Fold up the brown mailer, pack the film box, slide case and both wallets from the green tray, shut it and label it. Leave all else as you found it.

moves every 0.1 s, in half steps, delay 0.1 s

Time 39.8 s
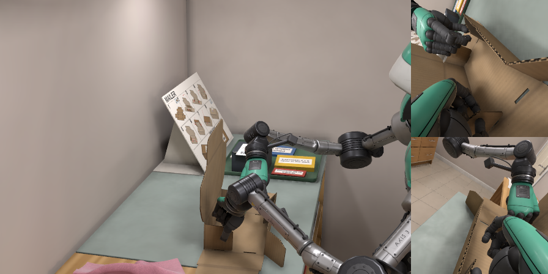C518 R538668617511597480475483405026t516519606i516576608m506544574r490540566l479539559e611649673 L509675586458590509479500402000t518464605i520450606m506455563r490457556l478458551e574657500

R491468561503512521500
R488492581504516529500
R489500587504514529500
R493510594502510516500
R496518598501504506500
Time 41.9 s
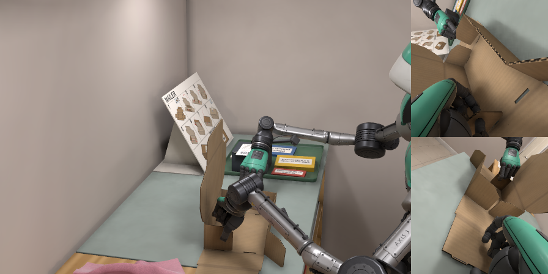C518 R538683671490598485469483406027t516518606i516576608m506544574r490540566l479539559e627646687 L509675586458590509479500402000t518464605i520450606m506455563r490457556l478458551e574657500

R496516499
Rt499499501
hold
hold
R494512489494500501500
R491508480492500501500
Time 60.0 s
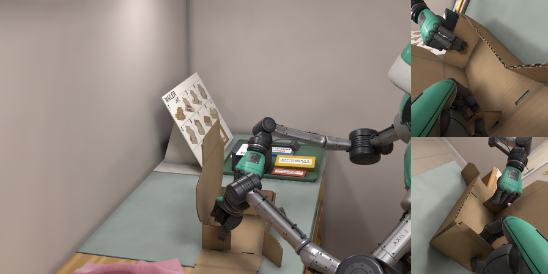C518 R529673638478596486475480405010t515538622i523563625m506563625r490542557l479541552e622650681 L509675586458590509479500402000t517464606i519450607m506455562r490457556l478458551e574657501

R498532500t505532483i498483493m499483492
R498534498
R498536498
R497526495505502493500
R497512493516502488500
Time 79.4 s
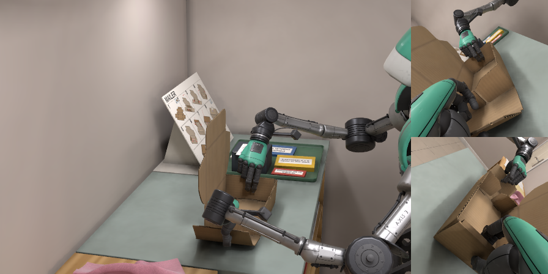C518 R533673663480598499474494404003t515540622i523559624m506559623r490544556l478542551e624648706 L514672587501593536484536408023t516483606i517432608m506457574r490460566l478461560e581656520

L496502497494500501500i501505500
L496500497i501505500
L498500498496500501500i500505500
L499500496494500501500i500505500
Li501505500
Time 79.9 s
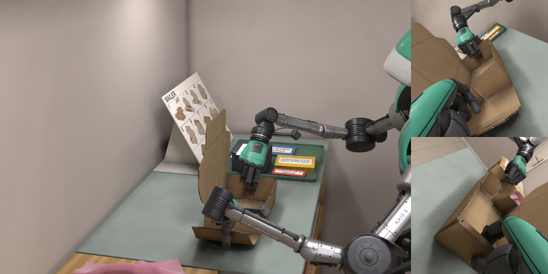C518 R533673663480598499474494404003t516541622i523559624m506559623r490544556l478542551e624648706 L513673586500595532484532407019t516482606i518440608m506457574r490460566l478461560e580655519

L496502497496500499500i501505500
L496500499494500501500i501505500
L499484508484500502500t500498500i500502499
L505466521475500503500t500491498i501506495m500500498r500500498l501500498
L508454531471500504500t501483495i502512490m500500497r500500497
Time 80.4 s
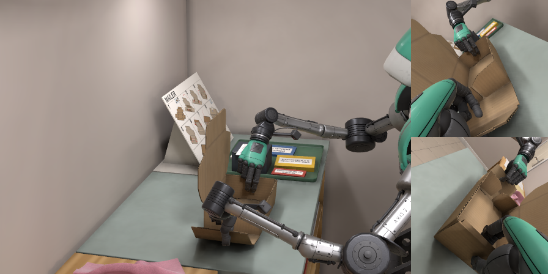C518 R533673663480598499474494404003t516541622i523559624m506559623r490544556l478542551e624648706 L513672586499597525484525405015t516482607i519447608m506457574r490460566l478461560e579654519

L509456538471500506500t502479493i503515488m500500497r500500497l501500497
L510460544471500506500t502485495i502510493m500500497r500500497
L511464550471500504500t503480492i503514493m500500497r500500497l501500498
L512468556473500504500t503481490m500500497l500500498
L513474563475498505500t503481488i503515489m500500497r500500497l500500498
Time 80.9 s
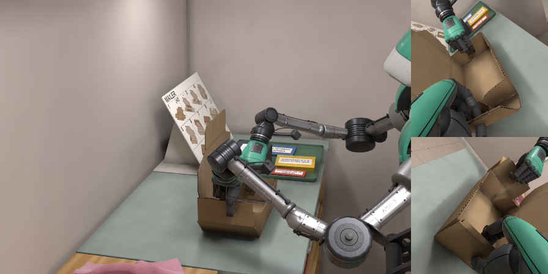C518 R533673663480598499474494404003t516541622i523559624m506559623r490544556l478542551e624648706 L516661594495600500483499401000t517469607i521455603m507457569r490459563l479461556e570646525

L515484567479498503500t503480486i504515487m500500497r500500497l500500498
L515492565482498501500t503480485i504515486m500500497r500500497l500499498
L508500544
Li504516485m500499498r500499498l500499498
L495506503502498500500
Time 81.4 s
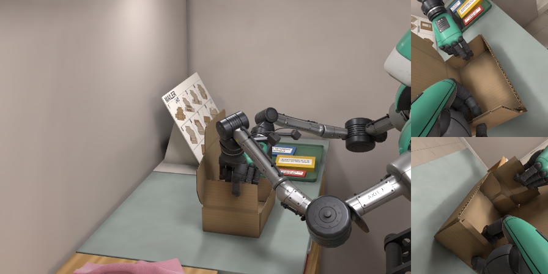C518 R533673663480598499474494404003t516541622i523559624m506559623r490544556l478542551e623648706 L520656608491598482483480403000t516468609i520455605m507456565r490457560l479460553e564641537

Li504516485m500499498r500500498l500499498
hold
Lt503482486i504514487
L498506502500500498500t503485489i503513491m500501499r500500499
Lt502493501i499500509m499506509
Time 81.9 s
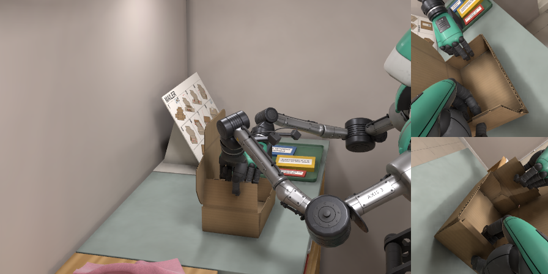C518 R533673663480598499474494404003t516541622i523559624m506559623r490544556l478542551e623648706 L520656608491598482484481403000t516468609i520454605m507454564r490456557l478459551e564641537

Lt501513514i498473521m498492541r500501502l500500501
Lt496530515i501449519m497465557r500501504l500501503
Lt499538509i504448508m499439547r500502505l501502506
Lt496526500i505471499m501446520l500501504
Lt500513498i503489498
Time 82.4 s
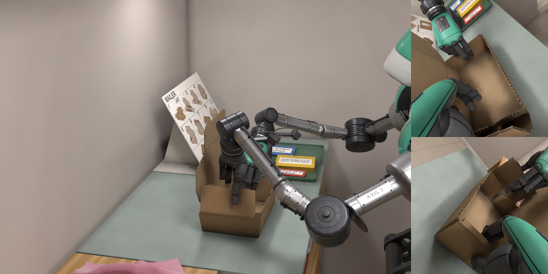C518 R533673663480598499475494404003t516541622i523559624m506559623r490544556l478542551e624648706 L519656608491598482484481403082t514503625i521402626m504412626r490458562l479460555e564641537

Lt502507498i502495498m502490499r500500502l500500502
hold
L496498499t502495501i500501500m500502500r500501503l501501503
L494476485t500486502i500505500m500509500
L488448468t500481502i500509500m500512500
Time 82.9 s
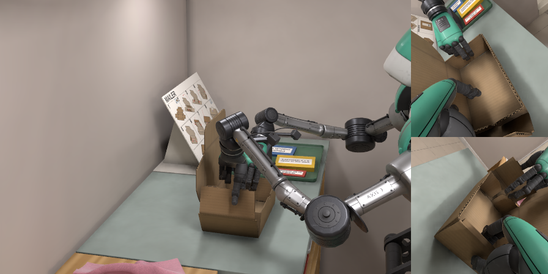C518 R533673663480598499474494404003t516541622i523559624m506559623r490544556l478542551e624648706 L519656608492598482484481403096t515509623i523400626m506396625r490459565l479461559e564642537

L485450451512500498500t500485501m500512500
L482476443529500496500t500488500m500512500
L482498439537500493500t500488500i500505499m500512500
L482504439540500492500t500494500i500509499m500512500
L482504441540500492500t500496500i500509500m500507500
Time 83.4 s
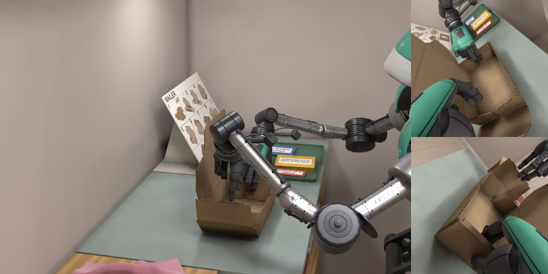C518 R533673663480598499474494404003t516541622i523559624m506559623r490544556l478542551e624648706 L516648595494600502483501401058t515486625i523412626m506416625r490460566l479461559e566642528

L482504441540500492500t500498500i500511500m500505500
L482504441539500494500t500498500i500505500m500504500
L482504443539500494500t500497500i500505500
L486504460527500496500t500494499i500503499m500503499
Lt500500499i500501500m501500500
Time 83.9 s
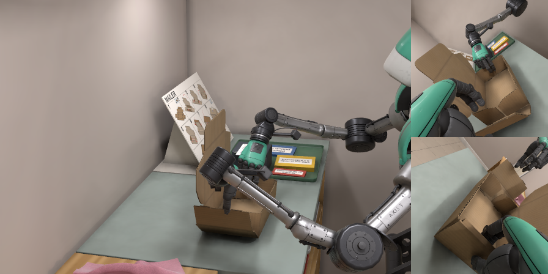C518 R533673663480598499475494404003t516541622i523559624m506559623r490544556l478542551e624648706 L512648582500593536484536408044t515483625i523423626m506424625r490460566l479461559e574648519

L498502500500500498500t500501500m500499500
hold
L498502500
L492510487501500504500i500501500
L484520471505502509500
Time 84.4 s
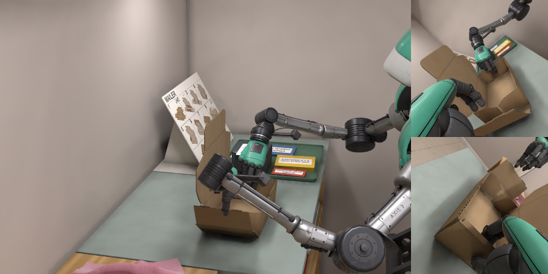C518 R533673663480598499475494404003t516541622i523559624m506559623r490544556l478542551e624648706 L512649581501593538484537409044t515483624i523424626m506424625r490460566l479461559e575649519

Rt504528485i498486494 L480526459506504511500
L478526456506504511500
L478526458506504513500
L477528460504504513500
L487530478503502510500
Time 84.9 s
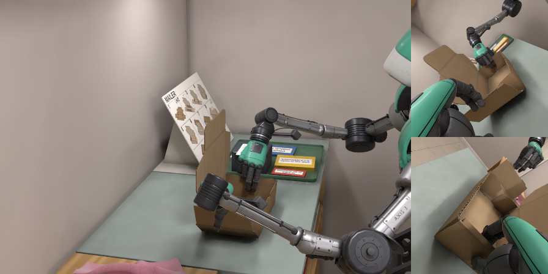C518 R533673663480598499475494404003t516541622i522559624m506559623r490544556l478542551e624648706 L507655571492590543478541411044t515483624i523425626m506424625r490460566l479461559e577650516

L498532502501500506500
L505534521
L506536527
L506536527502500500500
L506534527504498499500
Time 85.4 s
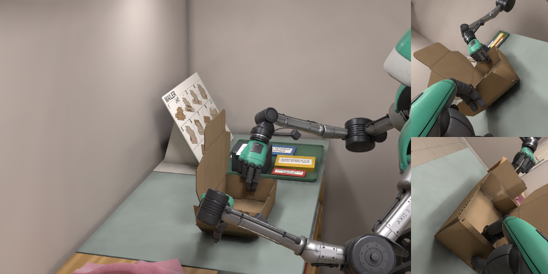C518 R533673663480598499475494403003t516541622i522559624m506559623r490544556l478542551e624648706 L507664574489589544476541412044t515483624i523425626m506424625r490460566l479461559e580654517

L509526534509500495500
L512512544513502492500
L513498552518502490500
L512486554518502490500
L516484561516504490500e499512522
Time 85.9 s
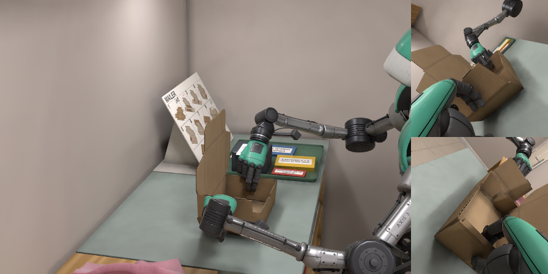C518 R533673663480598499475494404003t516541622i522559624m506559623r490544556l478542551e624648706 L510666585495584554478552418044t515483624i523425626m506424625r490460566l479461559e582658522

L519484567514504490500e496510526
L520494574512506490500
L519502576510506489500
L518512569499504494500i500499500
L516514559486502498500i501498500
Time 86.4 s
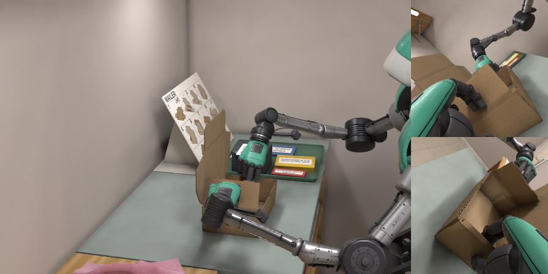C518 R533673663480598499475494403003t516541622i522559624m506559623r490544556l478542551e624648706 L515663601504579562479561424041t515483624i523429625m506424625r490460566l479461559e581660529

L510516544484502502500i501491501
Li501494501
L499508504
hold
Lt500498500i500501500m500499501
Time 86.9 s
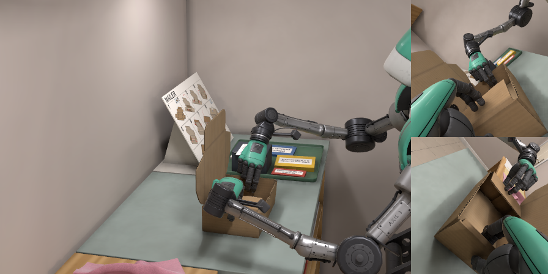C518 R533673663480598499475494403003t516541622i522559624m506559623r490544556l478542551e623648706 L517665608504583556478555420045t515483624i524422625m506424625r490460566l479461559e580660532

L497510508496500501500t500495500i500505500
L496514516492498503500t500495500i500505500
L496514514490498503500t500495500i499500500
L495512503489498505500t500499500
L496512497489500505500t500493499i499505499m500504499r500500499
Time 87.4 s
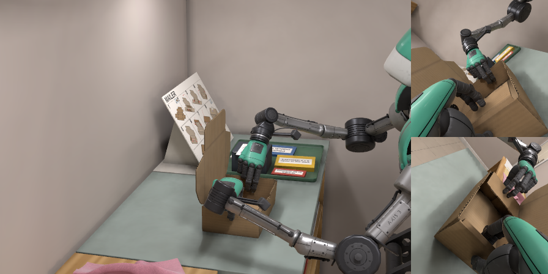C518 R533673663480598499475494404003t516541622i522559624m506559623r490544556l478542551e623648706 L517666609502585552478551417040t515478624i524424626m506423626r490460566l479461559e580660532

L496512497491498505500t500494499r500500498l500499499
L497510495491498505500m500505499l500499498
L497510495489498505500i500506499
L497510495489498505500r500500499
L497510493489498505500i500506500
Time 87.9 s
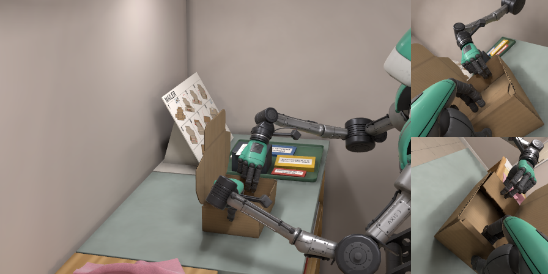C518 R533673663480598499475494404003t516541622i522559624m506559623r490544556l478542551e623648706 L517667609498589545476544413034t515474624i524426625m506426625r490460564l478460558e579660531

L497510493491500505500t500497500m500502500
Rt503528485 L497510495491500505500m500502500
L496508497491500505500t500497500i500505500m500502500
L496508497489498505500t500497499i500505499m500503499
L498508498489498505500t500496499
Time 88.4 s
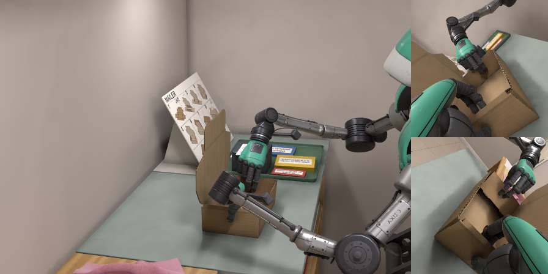C518 R533673663480598499475494404003t515541622i522559624m506559623r490544556l478542551e623648706 L517669608494592539475536410028t515472624i524429626m506429625r490460563l478460557e579659530

L498508500491498505500i499504499m500502500
L498516500493500503500
L498526500t501497500
L498528498t501496500i500504500m500502500r500500499l501500499
Lt501495499i500505499m500503499
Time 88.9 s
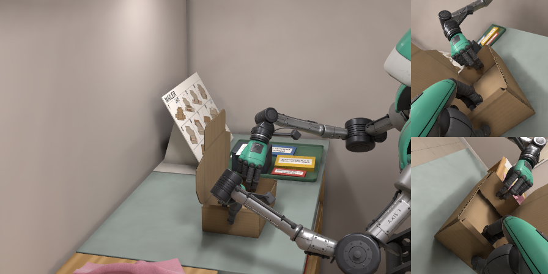C518 R533673663480598499475494404003t515541622i522559624m506559623r490544556l478542551e623648706 L517672608491594534475531408023t515469623i523432625m506431624r490460563l478460557e579658529

Lt501494499i500506499m500504499
Lt501493498m500505499r500499499l500500499
Lt501492498i499505499
L498506498t501491498i499505499m500504499r500500499
L498512498t501490497i499505499m500504498r500500499
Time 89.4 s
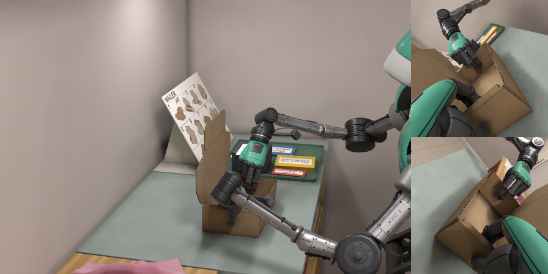C518 R533673663480598499475494404003t515541622i522559624m506559623r490544556l478542551e623648706 L517672608491594534475531408017t515467623i523436624m506435624r490459562l479460556e579659529

L496516497t501489497i500506499m500505498l500500499
L496522497t501488496m500506498r500500499
L498528498t502487496i500507498
L498530498t502485495i499507498m500506498l500499499
L498528498496500497500t502484495i499507498r500501499
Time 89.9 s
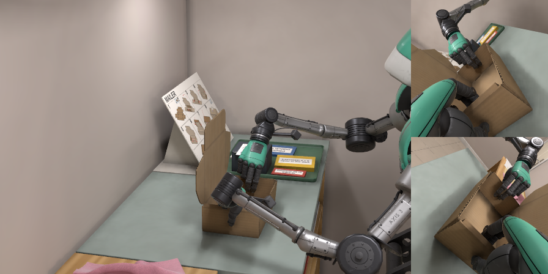C518 R533673663480598499474494404003t515541622i522559624m506559623r490544556l478542551e623648706 L517673608490593535474531409013t515465623i524438624m506437623r490457561l478460555e580659529

L498518500486500500500t502483494i498507498m499506498
L500504502475498503500t502482494i499508498
L499496506467498503500t502481493i499509497m499508497r500501498
L499488506467500505500t503480492i499510497l501500499
L499488504477500505500t503478491i498511497m500509497
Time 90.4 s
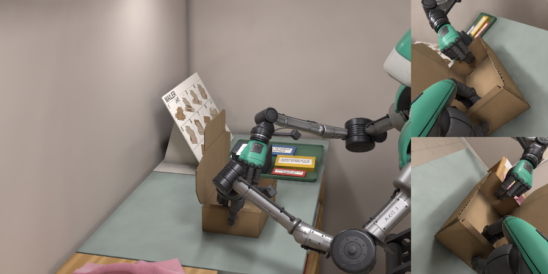C518 R533673663480598499474494404003t515541622i522559624m506559623r490544556l478542551e624648706 L517672608486598515474511404010t515464623i524439624m506438623r490458559l478459554e575655530

hold
Lt503476490i498512496m500509497
Lt503474488i498513495m500510496r500499499
hold
Lt503472487i498514495m499512495l500499499
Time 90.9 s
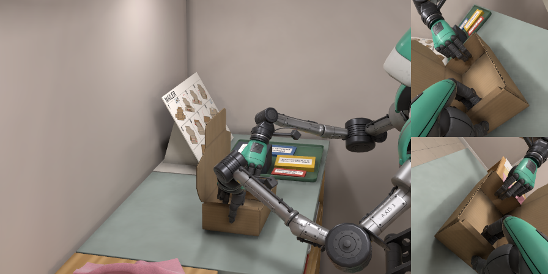C518 R533673663480598499474493404003t515541622i522559624m506559623r490544556l478542551e624648706 L517671608485598511474507404009t515463623i523440624m506439623r490458558l479459553e574654530

hold
Lt504470486i498515495m499513495r500500499
hold
Lt504469484i498516494m500514494l500500499
Lt504468483i499517493r499500499
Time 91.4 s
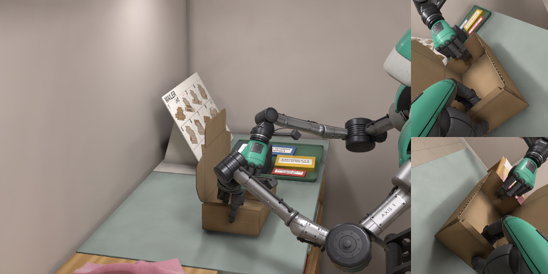C518 R533673663480598498474493404003t515541622i522559624m506559623r490544556l478542551e624648706 L517671607485598511474507404008t515462623i522440625m506440624r490458557l478458552e574654530

hold
L498502500t505466482m499515493r500499499
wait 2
L498502500
L498512502500502500500
L495522503
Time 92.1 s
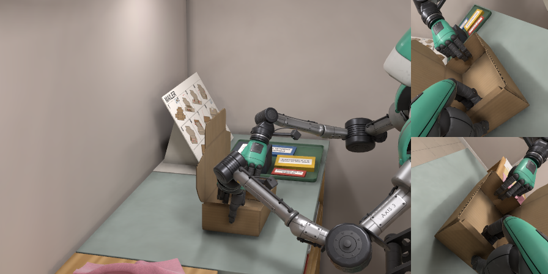C518 R533673663480598498474493404003t515541622i522559624m506559623r490544556l478542551e624648706 L516671607485598511474507404007t515462623i525441625m506440624r490457556l478458551e574654530

L497526506500502500500
L497526506
L497530506
L497530506
L497530506
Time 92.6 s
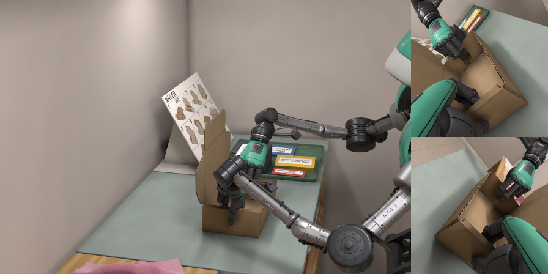C518 R533673662480598499474494404003t515541622i522559624m506559623r490544556l478542551e623648706 L516673607484598512473508404004t515461623i525443624m506442623r490457556l478458551e575655530

hold
hold
Rt502527486 Lt501490495i500500501m500501500l501500500
Lt498518500i500500501
Lt499519500i500501500
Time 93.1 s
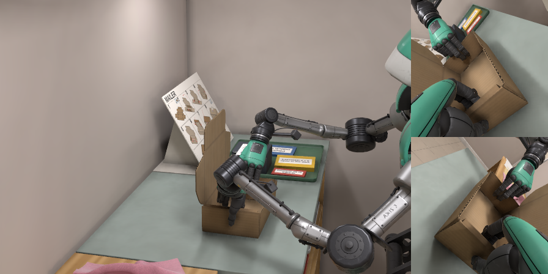C518 R533673662480598499474494404003t515541622i522559624m506559623r490544556l478542551e623648706 L516673607484598512473507404004t515461622i525443624m506442623r490457556l478458551e575655530

Lt499520500i500501499
Lt499510500m500500499
Lt499499501m500499500
Lt500494501
Lt500493500
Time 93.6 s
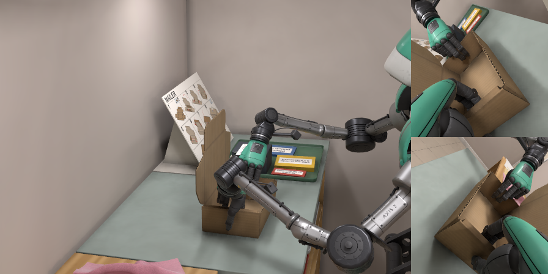C518 R533673662480598499474494404003t515541622i522559624m506559623r490544556l478542551e623648706 L516674608483598513473508404025t514482623i525443624m506442623r490457554l479458551e575655531

Lm500501500
hold
Lt500499500
hold
hold
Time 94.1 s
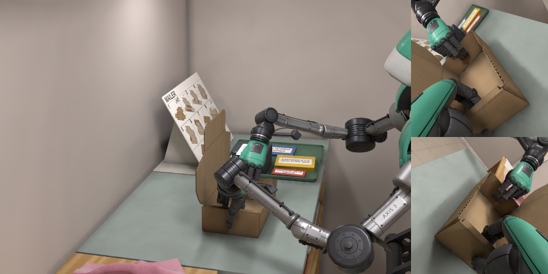C518 R533673662480598499474493404003t515541622i522559624m506559623r490544556l478542551e623648706 L516674608483598512473507404018t514475623i525443624m506442623r490457554l479458551e575655531

L498528498
L499536496
L499536496
hold
hold
